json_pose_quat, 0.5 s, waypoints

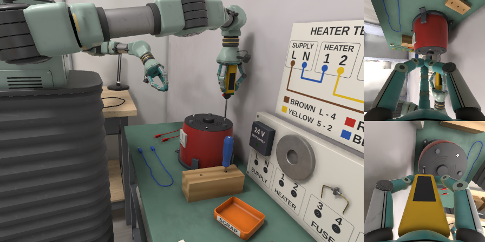R 655 -64 308, 5 -1 -100, -90 43 -5, 39, tips 0 -30 146, 23 16 146, -22 12 145. L 477 153 266, 25 -73 -64, 71 59 -39, 0, tips 0 8 146, 6 -4 147, -7 -3 147. Base. Camera 149 -770 481, 39 85 -35, 92 -40 5
{"right": {"position": [0.655, -0.064, 0.308], "rotation": [0.017, -0.533, 0.846, -0.018], "gripper": 0.039, "thumb": [0.000, -0.030, 0.146], "index": [0.023, 0.016, 0.146], "middle": [-0.022, 0.012, 0.145]}, "left": {"position": [0.477, 0.153, 0.266], "rotation": [0.269, 0.315, 0.849, -0.327], "gripper": 0.000, "thumb": [0.000, 0.008, 0.146], "index": [0.006, -0.004, 0.147], "middle": [-0.007, -0.003, 0.147]}, "base": [0.000, 0.000, 0.000]}

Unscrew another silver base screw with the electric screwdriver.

{"right": {"position": [0.623, -0.080, 0.339], "rotation": [0.012, -0.533, 0.846, -0.016], "gripper": 0.024, "thumb": [0.001, 0.000, 0.131], "index": [-0.011, -0.006, 0.122], "middle": [0.012, -0.007, 0.122]}, "left": {"position": [0.476, 0.153, 0.267], "thumb": [0.000, 0.004, 0.145], "index": [0.002, -0.001, 0.144], "middle": [-0.002, 0.000, 0.143]}}
